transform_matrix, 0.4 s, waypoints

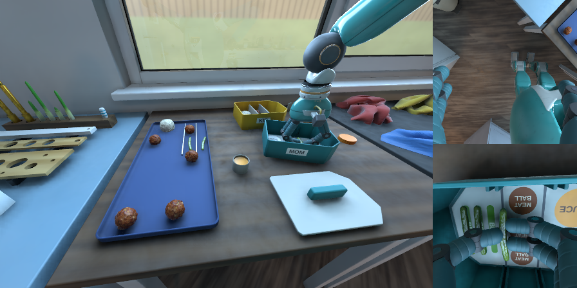R 229 -484 11, -12 -6 -99, 84 53 -13, 2, tips 0 -11 130, 12 9 131, -12 9 130. L 298 239 424, 0 0 -100, 0 -100 0, 126, tips 0 75 145, 12 -74 147, -12 -74 147. Base. Head -46 36. Camera 169 -63 266, 57 -58 -58, -72 -70 0
right matrix: -0.536 0.836 -0.117 0.229 0.844 0.533 -0.057 -0.484 0.015 -0.130 -0.991 0.011; gripper: 0.002; thumb: 0.000 -0.011 0.130; index: 0.012 0.009 0.131; middle: -0.012 0.009 0.130
left matrix: 1.000 0.000 0.002 0.298 0.000 -1.000 0.001 0.239 0.002 -0.001 -1.000 0.424; gripper: 0.126; thumb: 0.000 0.075 0.145; index: 0.012 -0.074 0.147; middle: -0.012 -0.074 0.147
base: 0.000 0.000 0.000
head: -0.799 0.622

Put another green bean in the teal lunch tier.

right matrix: -0.536 0.836 -0.117 0.229 0.844 0.533 -0.058 -0.484 0.013 -0.130 -0.991 0.008; gripper: 0.007; thumb: 0.000 -0.014 0.130; index: 0.012 0.012 0.131; middle: -0.012 0.012 0.130
left matrix: 1.000 0.000 0.001 0.298 0.000 -1.000 0.001 0.239 0.001 -0.001 -1.000 0.424
